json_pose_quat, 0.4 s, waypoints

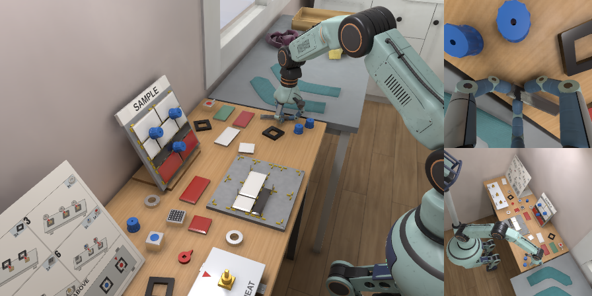R 441 -398 -2, 0 0 -100, 96 27 0, 25, tips 0 -21 131, 18 10 131, -18 10 131. Base. Camera 213 735 732, 31 -73 -61, -92 -39 -1
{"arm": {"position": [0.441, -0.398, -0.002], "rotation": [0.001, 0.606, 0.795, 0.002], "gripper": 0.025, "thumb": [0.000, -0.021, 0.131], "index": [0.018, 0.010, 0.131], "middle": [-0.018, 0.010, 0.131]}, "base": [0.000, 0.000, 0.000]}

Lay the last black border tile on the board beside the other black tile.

{"arm": {"position": [0.440, -0.398, 0.011], "rotation": [0.000, 0.606, 0.795, 0.001], "gripper": 0.010, "thumb": [0.000, -0.017, 0.129], "index": [0.011, 0.006, 0.128], "middle": [-0.011, 0.006, 0.128]}}
